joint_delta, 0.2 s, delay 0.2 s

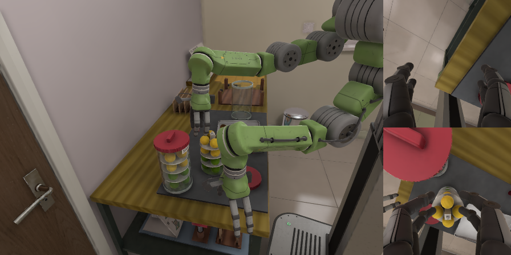R joints -44 43 29 29 140 117 -123, 527 236 218, 8 7 -99, 62 -79 0, 46, tips 18 -31 147, 18 31 147, -18 32 146, -18 -32 147. L joints 45 -29 57 75 134 130 -142, 319 437 88, 0 0 -100, 64 -76 1, 126, tips 18 74 147, 18 -74 147, -18 -74 147, -18 74 147. Torso joints 837. Base. Camera 184 861 632, 45 -74 -50, -88 -47 -8

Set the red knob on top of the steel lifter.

R505491508504495505498500t500500500i500500500m500499500r500501500
